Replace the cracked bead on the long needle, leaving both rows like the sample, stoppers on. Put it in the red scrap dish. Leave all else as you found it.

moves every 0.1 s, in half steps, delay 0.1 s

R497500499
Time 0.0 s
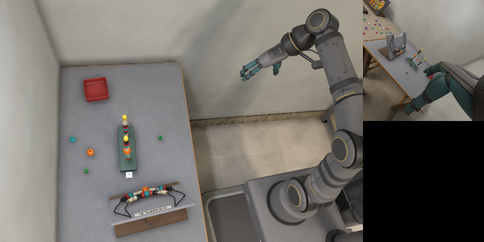C565 R574705382500600500403500477081t513490603i518589604m503590605e612670315

Rm500499500
Ri498500500m500484499
Ri496500500m500463488
Ri496500500m501452468
Ri497500500m502462462
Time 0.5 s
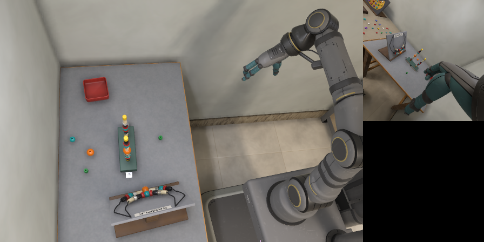C565 R574705382500600500403500477074t513490603i515589604m503565601e612670315

Rm502482471
hold
Rm500498494
Rm500499496
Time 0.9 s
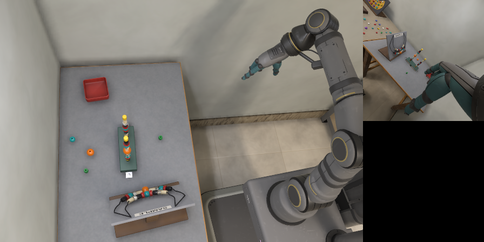C565 R574705382500600500403500477061t513490603i513589604m505537566e612670315

hold
R493500500501500502500
R484502501504500502500
R471504503506500505500
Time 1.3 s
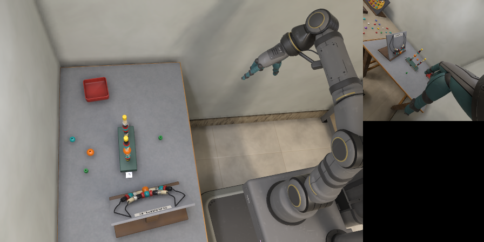C565 R573705382499600501403499477061t513489603i513589604m505536563e612670315

R457506505508500509500
R446508505511502512500
R436510505513502515500
R427510503514502517500
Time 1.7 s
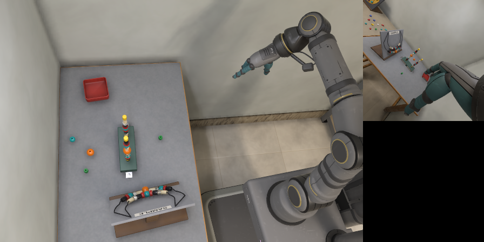C565 R564706383493600507403495478061t513489603i513589604m505536563e611669314

R416510501515504521500
R411508500516506523500
R406508496517508525500
R403510493515510526500
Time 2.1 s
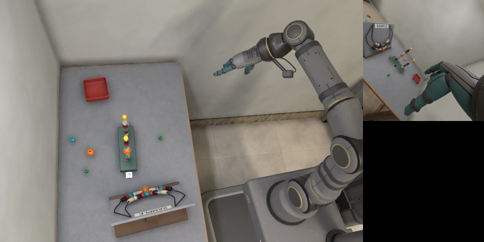C565 R549708383480597516404484479061t513489603i513589604m505536563e611669312

R401512490514514527500e507498488
R402512484511516527500e510498490
R402514480511520527500e514498493
R401522475509524528500e515500494
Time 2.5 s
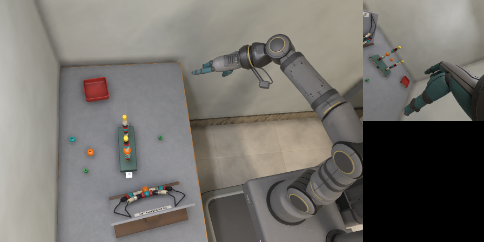C565 R533709382468591525405471486061t513489603i513589604m505536563e612669310

R413528472507526524500e515500497
R429534471502528521500e514500500
R440540466498530516500e515500504
R449538467495536513500e518502509
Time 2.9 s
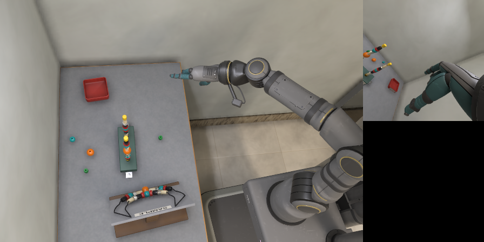C565 R519715377461586533409458501061t513489603i513589604m505536563e614669310

R456520467490542517500e525504515
R463498470482552524500e530504523
R470484470477558530500e532506529
R473484460479560529500e517504525
